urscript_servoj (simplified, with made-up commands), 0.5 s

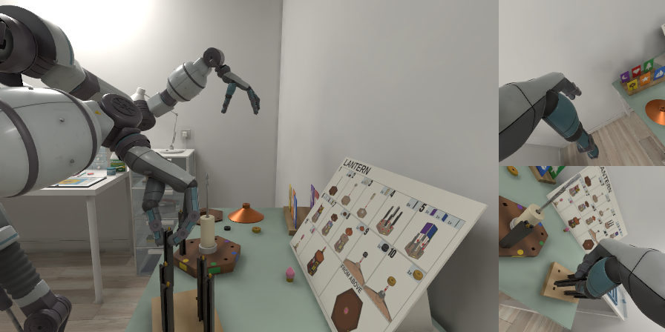R joints 56 52 -62 133 13 -103 52, 544 -247 149, 1 -46 -89, 100 1 0, 4, tips 21 45 153, 33 69 155, 9 69 154. L joints 55 57 -8 103 56 -92 15, 701 502 398, 0 0 -100, -100 0 0, 119, tips 21 14 152, 30 -130 154, 6 -130 154. Torso joints 521. Base. Camera 657 -726 371, 7 98 -18, 100 -7 2
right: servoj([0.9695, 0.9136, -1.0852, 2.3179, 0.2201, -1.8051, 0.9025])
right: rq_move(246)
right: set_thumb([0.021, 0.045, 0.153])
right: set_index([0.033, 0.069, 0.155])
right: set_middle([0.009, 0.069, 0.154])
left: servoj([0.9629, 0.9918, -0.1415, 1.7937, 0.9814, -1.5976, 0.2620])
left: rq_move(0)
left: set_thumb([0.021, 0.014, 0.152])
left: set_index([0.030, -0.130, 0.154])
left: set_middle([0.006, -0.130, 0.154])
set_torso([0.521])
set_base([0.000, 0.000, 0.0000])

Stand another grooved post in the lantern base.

right: servoj([1.0795, 0.8151, -1.1730, 2.2449, 0.2680, -2.0058, 1.1022])
right: rq_move(255)
right: set_thumb([0.023, 0.060, 0.148])
right: set_index([0.032, 0.061, 0.152])
right: set_middle([0.009, 0.063, 0.151])
left: servoj([0.9645, 0.9916, -0.1405, 1.7934, 0.9826, -1.5975, 0.2619])
set_base([0.000, 0.000, 0.0003])
